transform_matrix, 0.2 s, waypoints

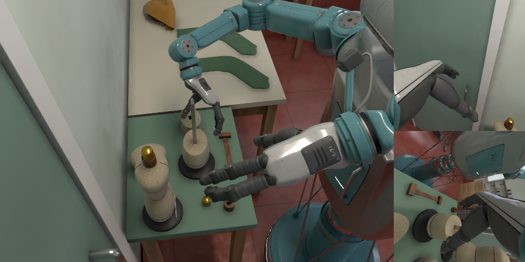R 475 -210 153, 31 39 -87, -77 63 1, 96, tips 15 -12 123, 24 106 124, 7 106 125. L 463 202 558, 59 -46 -67, -74 -64 -21, 96, tips 15 12 123, 21 -106 124, 4 -106 125. Base. Camera 535 466 967, -4 -62 -78, -99 12 -4
right matrix: -0.552 -0.773 0.311 0.475 -0.668 0.634 0.389 -0.210 -0.498 0.007 -0.867 0.153; gripper: 0.096; thumb: 0.015 -0.012 0.123; index: 0.024 0.106 0.124; middle: 0.007 0.106 0.125
left matrix: 0.332 -0.736 0.590 0.463 -0.615 -0.643 -0.457 0.202 0.716 -0.211 -0.666 0.558; gripper: 0.096; thumb: 0.015 0.012 0.123; index: 0.021 -0.106 0.124; middle: 0.004 -0.106 0.125
base: 0.000 0.000 0.000

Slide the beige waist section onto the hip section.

right matrix: -0.845 -0.467 0.259 0.469 -0.385 0.869 0.312 -0.239 -0.371 0.164 -0.914 0.154; thumb: 0.016 -0.012 0.123; index: 0.024 0.105 0.124
left matrix: 0.331 -0.735 0.592 0.463 -0.615 -0.644 -0.456 0.202 0.716 -0.213 -0.665 0.558
